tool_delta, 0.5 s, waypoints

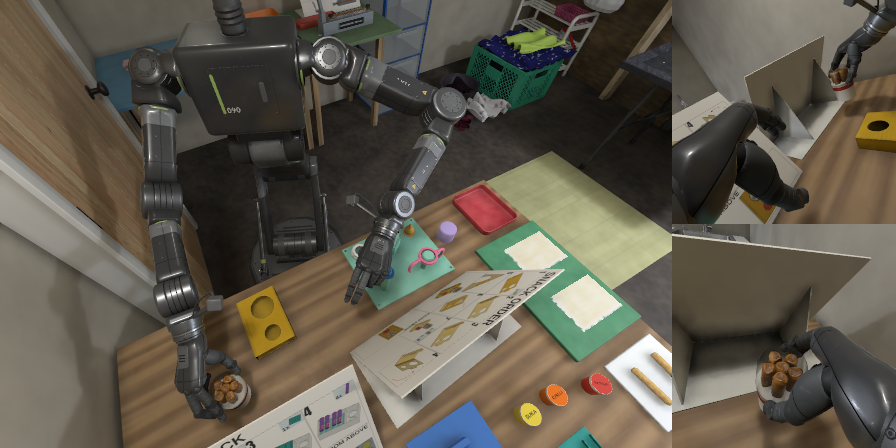R -253 701 86, 48 85 -24, -16 -19 -97, 66, tips 16 11 124, 24 98 127, 6 85 125, -10 41 57, -22 41 51. L 17 679 301, -36 83 -43, 21 52 83, 82, tips 15 3 123, 21 -95 126, 4 -94 125, -10 -38 59, -21 -37 54. Base. Camera 830, -3 81 58, 100 4 0

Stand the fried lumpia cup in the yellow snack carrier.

R504482489500500500484t500513499i500496501m500490499r499502499l500500500 L500501500500500500501t500500500m500500500r500500500l500500500 B500500500
